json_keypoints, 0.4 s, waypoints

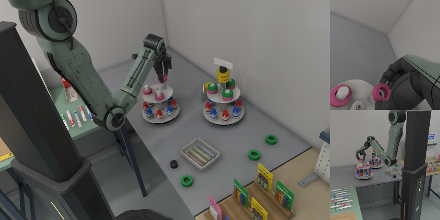R 557 4 217, -1 0 -100, 93 36 0, 37, tips 19 28 148, 31 84 149, 7 84 150, -13 51 67. Base. Camera -360 -655 893, 63 47 -62, 50 -86 -14
{"arm": {"points": [557.9, 3.7, 336.6, 530.5, -6.5, 216.7, 583.9, 14.1, 216.4], "thumb": [19.0, 27.6, 148.5], "index": [30.8, 84.2, 149.5], "middle": [7.3, 83.6, 149.7], "ring": [-13.4, 51.2, 67.0]}, "base": [0.0, 0.0, 0.000]}

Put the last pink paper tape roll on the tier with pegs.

{"arm": {"points": [557.7, 2.2, 302.7, 537.3, -5.2, 182.8, 576.8, 10.0, 182.6], "thumb": [20.4, 46.3, 144.5], "index": [29.6, 75.5, 147.7], "middle": [7.3, 74.4, 147.0], "ring": [-13.4, 51.2, 66.9]}}
